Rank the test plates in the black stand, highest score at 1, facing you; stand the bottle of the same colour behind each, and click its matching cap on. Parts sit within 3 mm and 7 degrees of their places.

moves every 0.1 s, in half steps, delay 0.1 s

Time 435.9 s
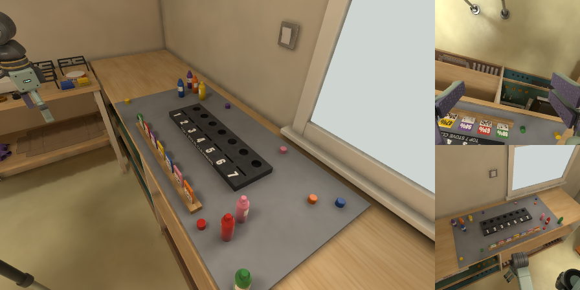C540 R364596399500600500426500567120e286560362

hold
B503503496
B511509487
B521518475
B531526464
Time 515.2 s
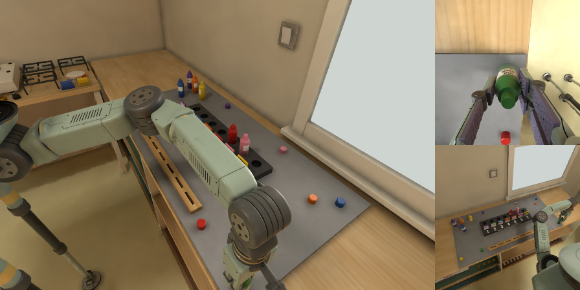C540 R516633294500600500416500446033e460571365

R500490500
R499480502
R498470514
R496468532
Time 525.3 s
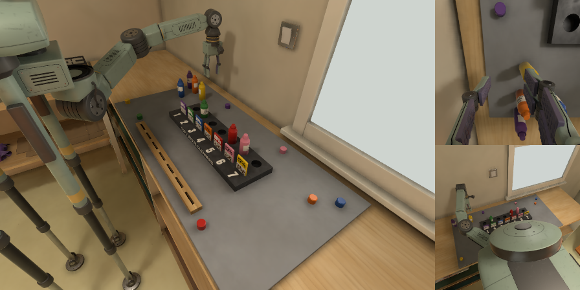C540 R494609533500600500416500446052e415568494

R435498563
R429506572
R427510571
R427510571
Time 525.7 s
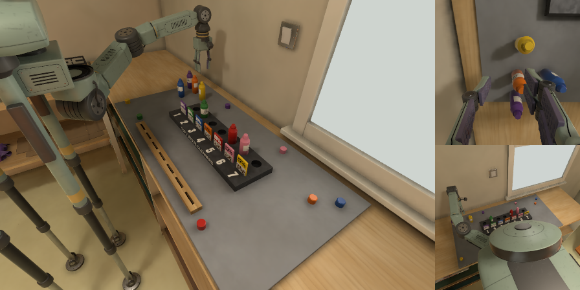C540 R480609547500600500416500446052e408568496

R427512571
R432514566
R444516557
R459518542
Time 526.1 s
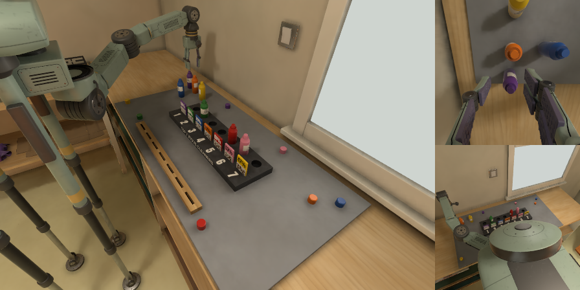C540 R466612560500600500416500446052e404570497

R472518529
R485512514
R496504505
hold
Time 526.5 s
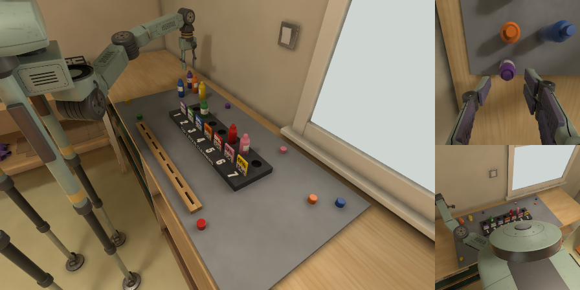C540 R462615564500600500416500446052e404572498

hold
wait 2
R501522498
R501548498
R498564499
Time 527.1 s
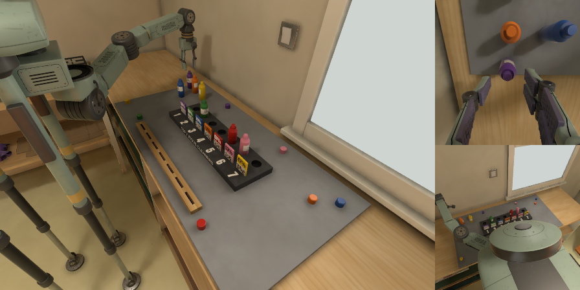C540 R462618564500600500416500446052e402574499

R500566500
R500554500501500498500
R500542500501500498478
R499524502
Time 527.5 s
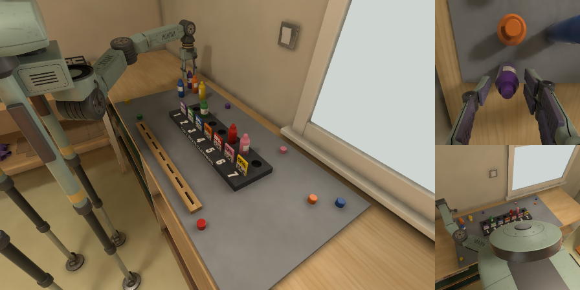C540 R462630564500600500416500446052e399579500

R500510500
R500502500
hold
hold
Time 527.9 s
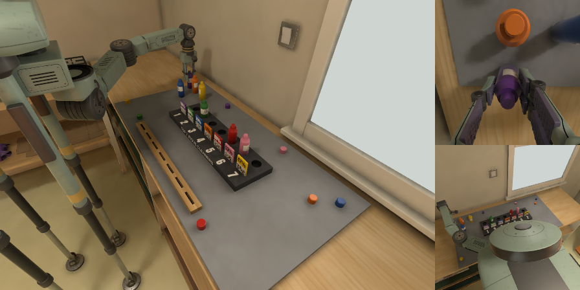C540 R462632564500600500416500446034e399580500

hold
R500500500500500500494
R498502499
hold
hold
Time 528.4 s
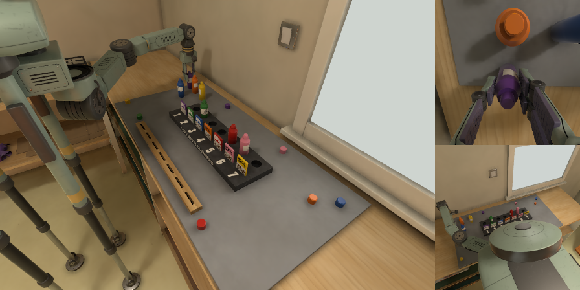C540 R462632564500600501416501446033e398580500

hold
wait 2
R500492500
R501480498
R501464498
